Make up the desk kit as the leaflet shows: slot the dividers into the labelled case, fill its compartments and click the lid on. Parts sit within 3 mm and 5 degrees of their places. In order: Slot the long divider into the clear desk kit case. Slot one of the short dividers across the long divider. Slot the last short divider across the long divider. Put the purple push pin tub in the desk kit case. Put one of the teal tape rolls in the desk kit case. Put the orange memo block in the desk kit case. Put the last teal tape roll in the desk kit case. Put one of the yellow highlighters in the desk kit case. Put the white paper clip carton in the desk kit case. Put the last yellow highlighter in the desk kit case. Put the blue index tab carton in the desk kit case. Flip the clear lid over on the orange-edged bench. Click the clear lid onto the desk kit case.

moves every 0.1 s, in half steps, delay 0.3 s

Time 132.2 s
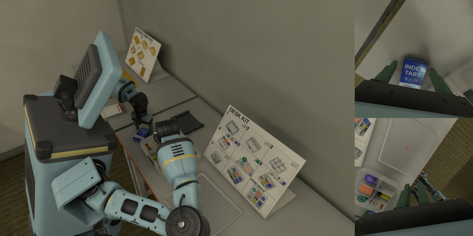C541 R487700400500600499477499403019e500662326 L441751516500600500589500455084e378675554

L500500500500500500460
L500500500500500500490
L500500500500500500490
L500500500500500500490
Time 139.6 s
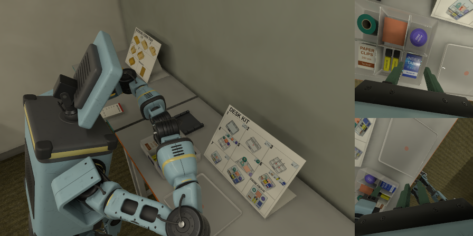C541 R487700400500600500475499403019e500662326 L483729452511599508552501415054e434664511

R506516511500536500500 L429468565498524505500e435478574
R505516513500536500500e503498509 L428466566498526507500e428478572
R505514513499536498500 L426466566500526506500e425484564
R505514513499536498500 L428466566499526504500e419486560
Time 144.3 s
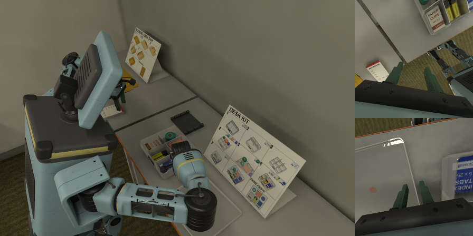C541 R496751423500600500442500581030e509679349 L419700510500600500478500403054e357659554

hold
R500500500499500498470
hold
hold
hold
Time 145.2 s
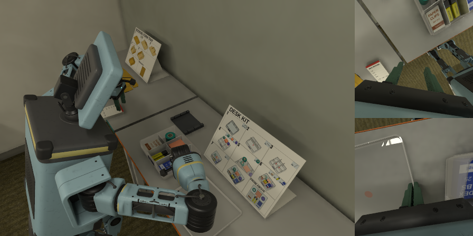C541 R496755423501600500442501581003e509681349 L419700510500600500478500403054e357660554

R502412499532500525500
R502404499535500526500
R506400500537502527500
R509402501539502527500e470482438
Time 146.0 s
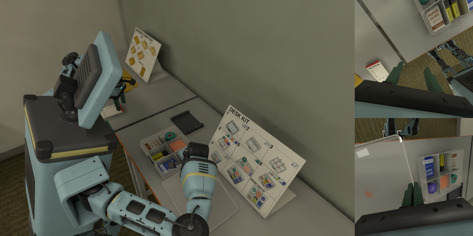C541 R498723423473588540450452572003e501675327 L419700510500600500478500403054e357659554

R518426502537502527500
R518434502537502527500
R520442502539502527500
R520450502538502525500
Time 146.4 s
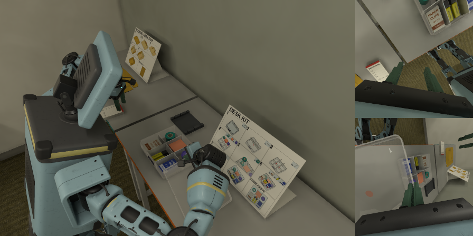C541 R501705423458565563464424554003e496675318 L419700510500600500478500403054e357659554

R518460502538504525500
R516470503539504527500
R516480503539502527500
R514488504538502525500e501522504
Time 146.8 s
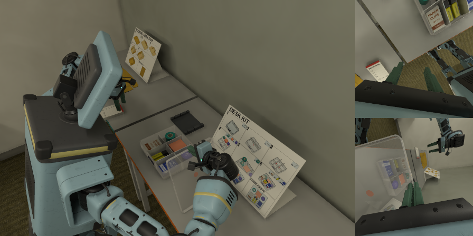C541 R505692424449535578481406529003e494678315 L419700510500600500478500403054e357659554

R511498502538502525500
R509504501538502525500
R506510500533502520500
R502512499524500515500
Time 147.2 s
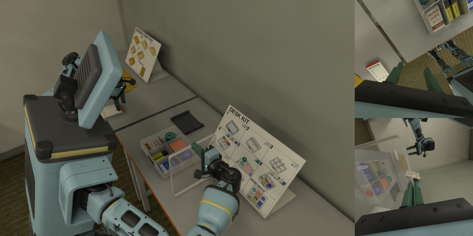C541 R509689424447500585500400501003e493683315 L419701510500600500478500403054e357659554

R500506500513500508500
hold
hold
hold
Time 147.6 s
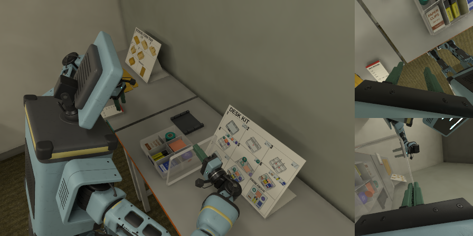C541 R509691424449475582514403479003e494690317 L419700510500600500478500403054e357659554

hold
R500506500
R500510500500500500540
R500512500501500502540
R500510500501500502540
R498506501500500500538
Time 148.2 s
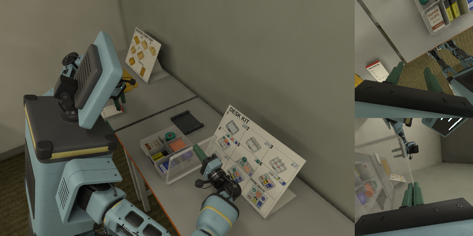C541 R509692424449474582514403478003e494691317 L419700510500600500478500403054e357659554

hold
R500502500
R502502495497500499500
R512504475489498493500
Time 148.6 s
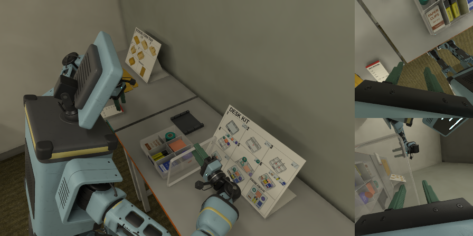C541 R509694424449474582514403478051e494692318 L419700510500600500478500403054e357660554

R528510452478498486500
R539528436470500481500
R545546427467500478500
R543564430464500476500
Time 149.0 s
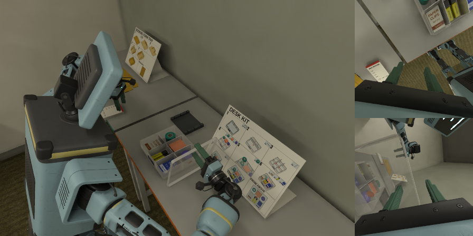C541 R510694422448478583512402482060e493691316 L419700511500600500478500403054e357660554

R541576437462498477500
R536586445464498476500
R530596453467500478500e503494503
R525602462467500480500
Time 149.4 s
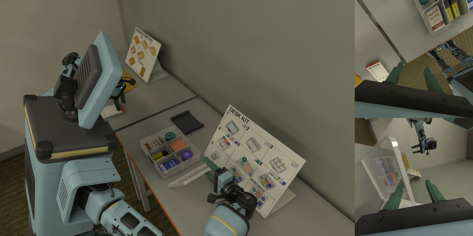C541 R520704407447507585496400506060e490685312 L419700510500600500478500403054e357659554

R521604469470500481500
R515608476473500482500
R510602482473500482500
R508574487473500482500
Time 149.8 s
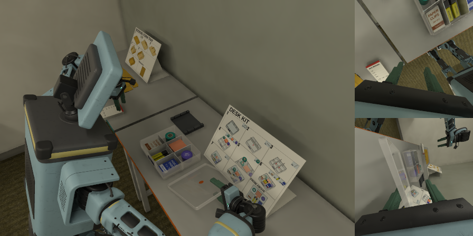C541 R527724395451538578480407532060e491685312 L419700510500600500478500403054e357659554

R507542489473500484500
R507522489473500484500
R507512489471500483500
R507508489470500481500
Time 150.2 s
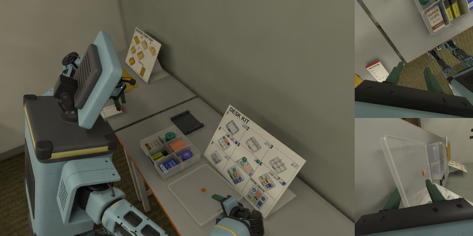C541 R530745391457559568468419550060e492687314 L419700510500600500478500403054e357659554

R506508492472500480500
R504510492473500482500
R504510492473500484500
R507508489476500487500
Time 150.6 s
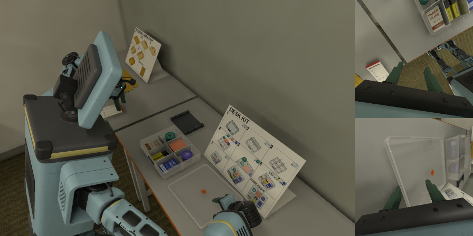C541 R531749388466578553459437566060e492685313 L419700510500600500478500403054e357659554

R510502486483500489500
R509486484492500494500
R509466484
R508442487
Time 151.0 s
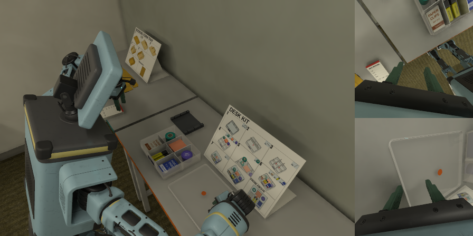C541 R532751386477590537452457576060e492683313 L419700510500600500478500403054e357659554

R507426489
R504434492
R502452495
R501474497
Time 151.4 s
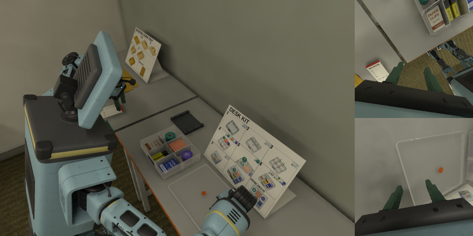C541 R535743383479592533451461578060e491681312 L419700510500600500478500403054e357659554

Re499488498
hold
R502500499
hold
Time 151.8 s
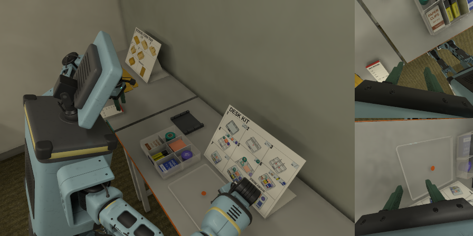C541 R535732382479592533451461578060e491678311 L419700510500600500478500403054e357659554

L504500499500498500460
L523508488500494500460
L546518473500488500460
L565526462500482500468
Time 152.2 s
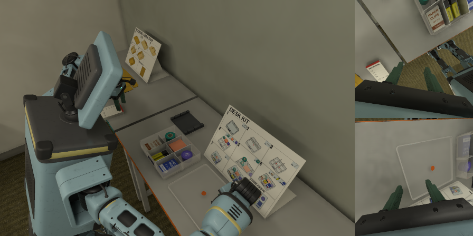C541 R535732382479592533451460578060e491677311 L419700510500600500478500403054e357659554

L577530454500478500500e595488488
L581532453500478500500e599490480
L581532453500478500500e597494475
L581532453500476500500
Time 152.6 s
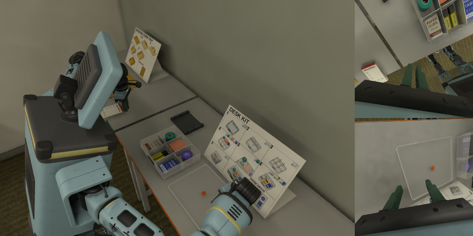C541 R535732382479592533451460578060e491677311 L428704505500600500486500401003e369659554

L581534453499476498500
L582532455501478497500
L580532455502478499500
L581530453499478498500
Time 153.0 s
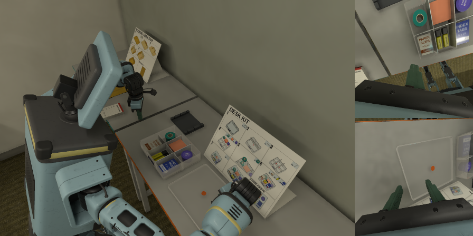C541 R535733382479592533451460578060e491677311 L446711495499600500504500400000e391657548

L583532452499478498500e575512446
L582532455499476498500e571508441
L582532455501476497500e567516438
L582532455501478497500e564520435
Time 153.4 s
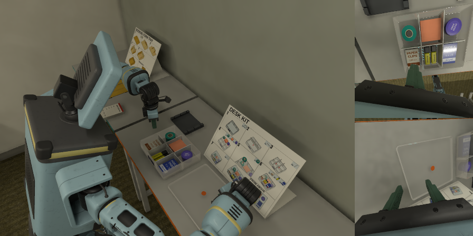C541 R535732382479592533451460578060e491677311 L464718484499600500521500402000e410660539

L582532455499478498500
L580528455499478498500
L573526460499480498500
L556522468499484498500
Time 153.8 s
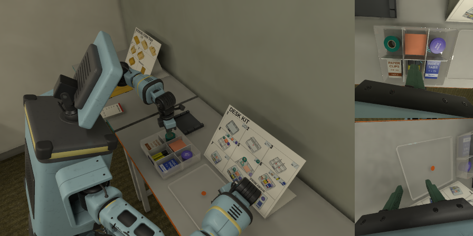C541 R535733382479592533451460578060e491677311 L482725474500600500538500407000e425663525

L541514477501488497500
L522506490
hold
L501500502500500500500
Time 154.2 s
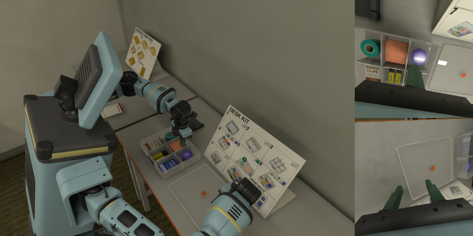C541 R535732382479592533451460578060e491677311 L497731465500600500551500414000e435669510

hold
hold
hold
hold
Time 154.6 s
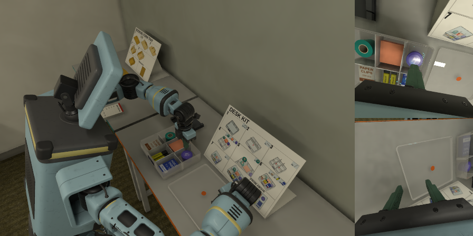C541 R535732382479592533451460578060e491677311 L500732464500600500553500415000e437669507

L500522500
L499544498
L499552498
L501546497
L502532499
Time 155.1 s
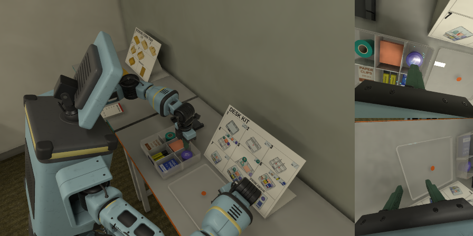C541 R535732382479592533451460578060e491677311 L500734464500600500553500415000e437670507

L500518500
L500512500
L500510500
L500506500
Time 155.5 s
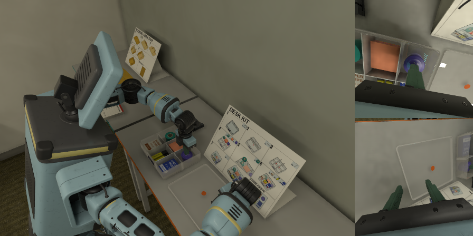C541 R535732382479592533451460578060e491677311 L500743463500600500553500415000e438676506

hold
L502502499
L504502499
hold
hold
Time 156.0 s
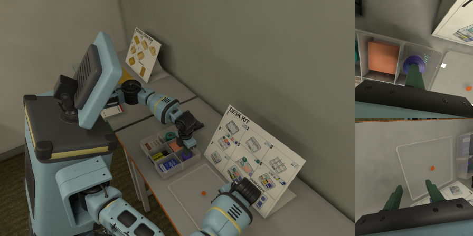C541 R535732382479592533451460578060e491677311 L500745463500600500553500415000e438677506

L499496498
L499490498
L500480500
L500474500
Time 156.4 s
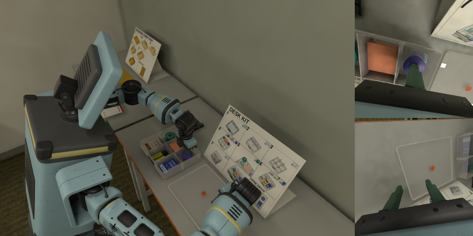C541 R535732382479592533451460578060e491677311 L501745463500600500553500415000e438677505

L500462500
L500452500
L501454502
L501464502
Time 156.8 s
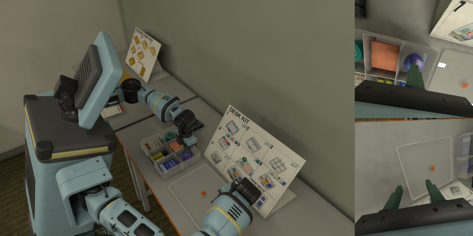C541 R535732382479592533451460578060e491677311 L501740463500600500553500415000e438675506

L500480500
hold
hold
hold
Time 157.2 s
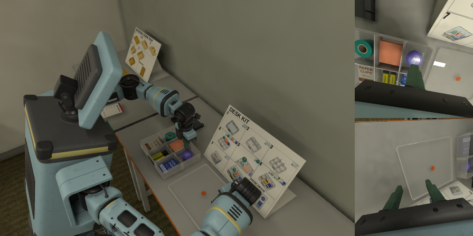C541 R535732382479592533451460578060e491677311 L501731463500600500553500415000e437670506

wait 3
R498500501499486496510 L503496473494500496540
R497498499497470492500 L506494445487500492540
R499498498499466490500 L507492423484500491540
R499500498499466492500 L508492413482500490540
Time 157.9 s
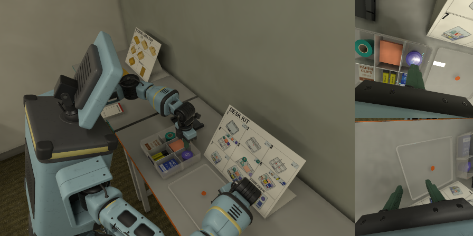C541 R535732382479592533450461577060e491677311 L501731462500600500553499415000e437669506

R498500501497464492500 L507490411481502488540e510502475
R498498501497464492500 L508490419482502490500
R498498501499464492500 L506492439487500492500
R499500498499464492500 L504496456490500495500
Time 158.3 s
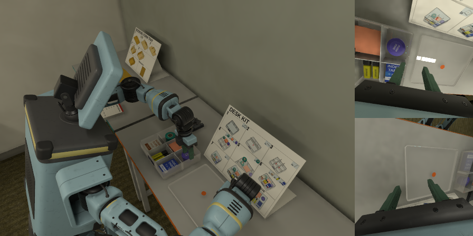C541 R535732381477594526429466562070e492677313 L503729445508599487553485416052e439671502

R499498498497466492500 L503496478494500496500
R500498500497466491500
R500500500497464491500
R500500500499464492500
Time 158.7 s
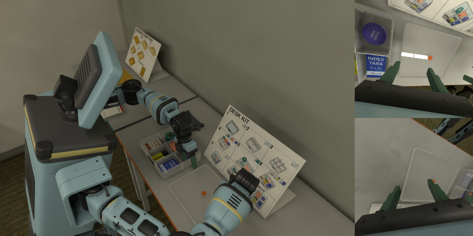C541 R535732381477596518413471540070e494677315 L504727432513597478551474418070e441671498

R500498500499466492500
R499498498497466492500
R500498500497464492500
R500500500499464492500
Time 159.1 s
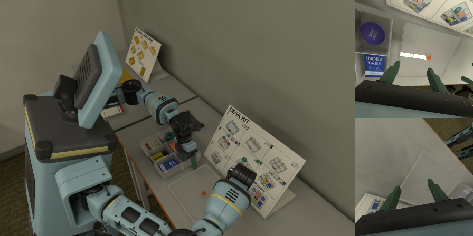C541 R535732381479597510404478515070e496677317 L504727432514596478551473418070e441672498

R500498500499466492500
R502498499497466491500
R500498500497464491500
R500498500499464492500
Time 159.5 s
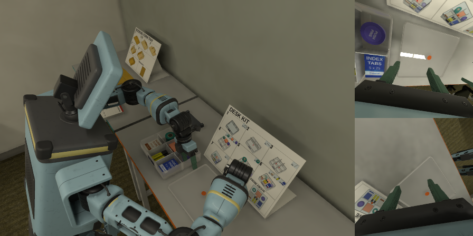C541 R535731381484599504402484489070e496677318 L504727432514596477551473418070e441672498

R502498499499466492500
R502498499497466492500
R501498502500464494500
R499498504504464494500e495492493
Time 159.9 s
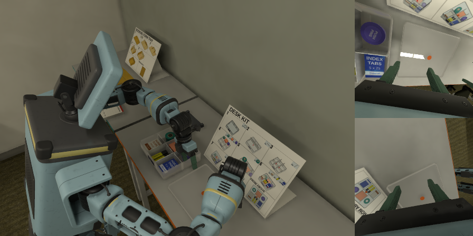C541 R535731381490600498408490462070e497677319 L504727433514596478551473418070e441672498

R499500503508466497500
R499498503508466499500
R499498503508464497500
R501498504508464497500
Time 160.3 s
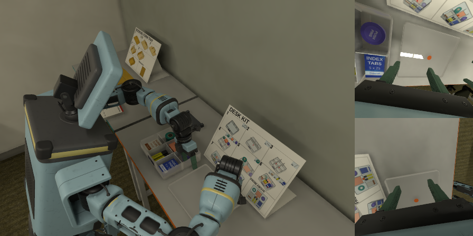C541 R535730382496600498421495439070e496677318 L504727433514596478551473418070e440671498

R499498504508466499500
R499498504508466499500
R499498503508464497500
R499498503509464497500
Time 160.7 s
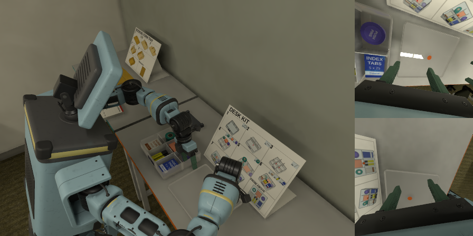C541 R535730383497600502441500419070e495676316 L504727432514596478551473418070e440671498

R499498503510466499500
R498498505508466499500
R498498505508466499500
R499498504508464499500
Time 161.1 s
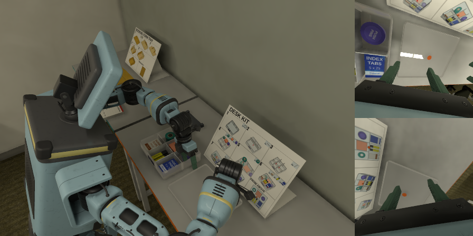C541 R535729383497600508465507406070e494677315 L504727432514596478551473418070e440671498

R499498503508464497500
R499498503508466497500
R497498503508466499500
R497498503508464499500
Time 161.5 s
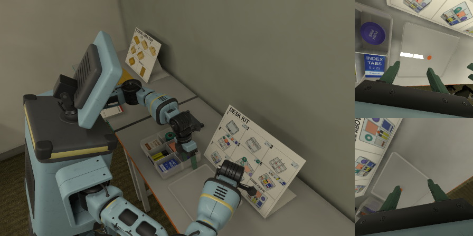C541 R534729384495599513492513401070e493677314 L504727432514596478551473418070e440671498

R499498503509464497500
R499496503509466497500
R497496503508466499500e499492498
R497498503508466499500
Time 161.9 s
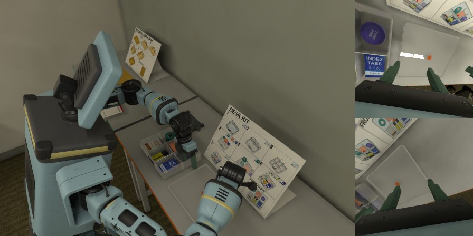C541 R534729385492598517519519404070e493677313 L504727432514596478551473418070e440671498

R499498503508470497500
R499498503506476498500
R498500501502486499500
hold
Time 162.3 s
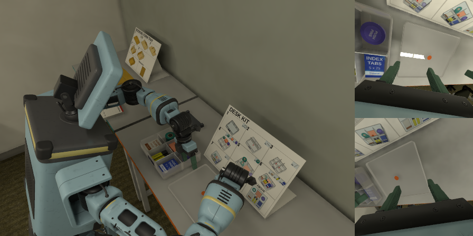C541 R533728386488597521544524413070e492676313 L504727432514596478551473418070e441672498

R500500500
hold
hold
hold
hold
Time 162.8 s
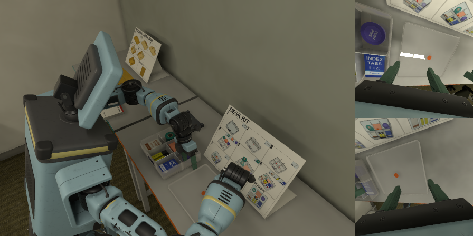C541 R533728386487597522551525418070e493677313 L504727432514596478551473418070e441672498

R499532504 L498532501
R498564507501500502500 L496564501501498502500
R499580509 L499578503
R500580511 L499576503500498500500
R498570507 L498568501
R498552505502500499500 L499552498
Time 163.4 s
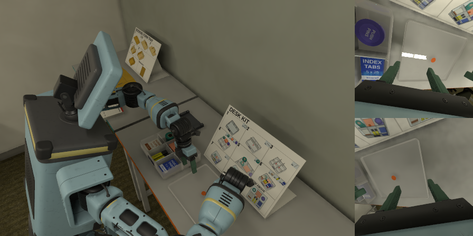C541 R533737387486597522551526418070e493679314 L503737433513597478552474419070e441675498

R496534508 L502532495
R494522508 L506520492
R493510511 L507510489
R491504512 L507502489
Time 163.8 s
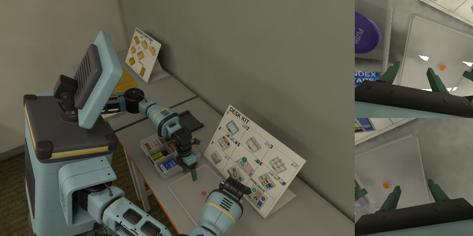C541 R532751388486597522551526418070e494683316 L503750433514597478552474419070e440683497

R494500508
L504500492499500498500
hold
hold
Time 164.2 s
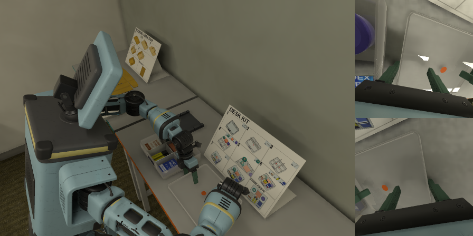C541 R531753390487597522551525418072e495684317 L504752431513597479553475419072e441685494

R496470506 L504470492
R496440506 L504438492
R496420508 L502418495
R491418512501498504500e502474499 L497418499
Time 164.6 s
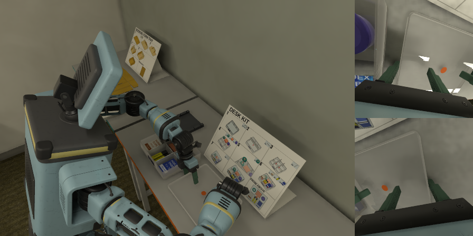C541 R531752390487597521552525418072e495684317 L504752431513597480553476419072e441685493

R479430531 L488430519
R466450554 L472448542
R454472573 L460472561
R446488582503500501500 L455488571
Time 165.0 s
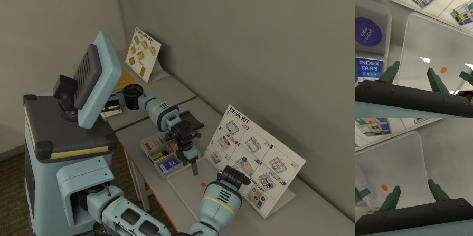C541 R531736391487597521551525418072e494680316 L504735432514597480553476419072e441677496

R443500586 L452498574
R445500585 L452498574e451492578
R445500585 L452498574
R442500584e527500558 L452500574
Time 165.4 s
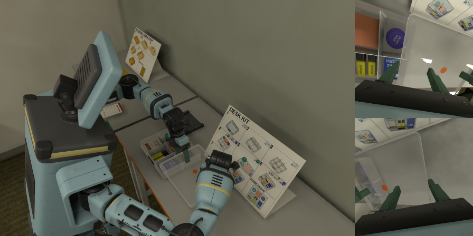C541 R521731406487597521551525418072e498679322 L495730447514597480553475419072e435672511

R442500584 L452500574498502501500
R445498585 L452498574
R445500585503500501500 L452498574
R445500585 L452500574
